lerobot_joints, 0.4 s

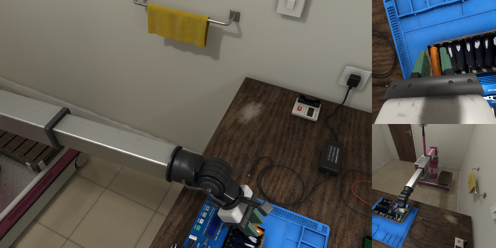R joints 86 92 343 311 -5 -52 -172, 22 -1310 814, -3 -65 -76, -100 4 0, 27. Camera -360 -1309 1568, 61 30 -73, 44 -90 0
{"j1.pos": 85.8, "j2.pos": 91.8, "j3.pos": 342.7, "j4.pos": 311.0, "j5.pos": -5.5, "j6.pos": -51.7, "j7.pos": -171.5, "grip.pos": 29}

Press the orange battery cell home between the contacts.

{"j1.pos": 85.8, "j2.pos": 91.9, "j3.pos": 342.5, "j4.pos": 310.9, "j5.pos": -5.5, "j6.pos": -51.8, "j7.pos": -171.6, "grip.pos": 34}
